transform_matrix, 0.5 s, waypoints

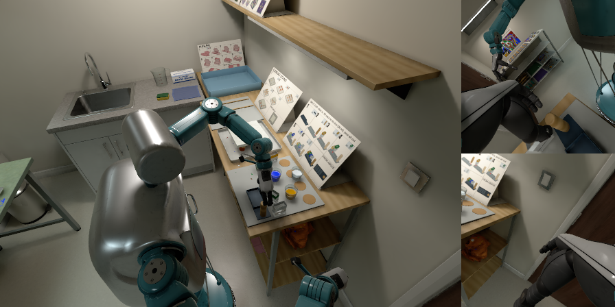R 494 -292 1026, -1 28 -96, 100 2 0, 71, tips 15 -12 123, 16 105 124, 6 43 74. L 432 63 1033, 0 1 -100, 9 100 1, 40, tips 15 -19 124, 21 -74 125, 4 -74 125. Base. Camera 183 -503 1832, 16 73 -66, 96 -26 -6
right matrix: -0.024 1.000 -0.005 0.494 0.961 0.024 0.276 -0.292 0.276 0.002 -0.961 1.026; gripper: 0.071; thumb: 0.015 -0.012 0.123; index: 0.016 0.105 0.124; middle: 0.006 0.043 0.074
left matrix: -0.996 0.090 0.002 0.432 0.090 0.996 0.008 0.063 -0.002 0.008 -1.000 1.033; gripper: 0.040; thumb: 0.015 -0.019 0.124; index: 0.021 -0.074 0.125; middle: 0.004 -0.074 0.125
base: 0.000 0.000 0.000

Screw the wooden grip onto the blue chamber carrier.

right matrix: -0.024 1.000 -0.005 0.495 0.961 0.024 0.276 -0.293 0.276 0.002 -0.961 1.026
left matrix: -0.869 -0.496 0.001 0.431 -0.496 0.869 0.008 0.063 -0.005 0.006 -1.000 1.034; thumb: 0.016 -0.020 0.124; middle: 0.004 -0.075 0.125
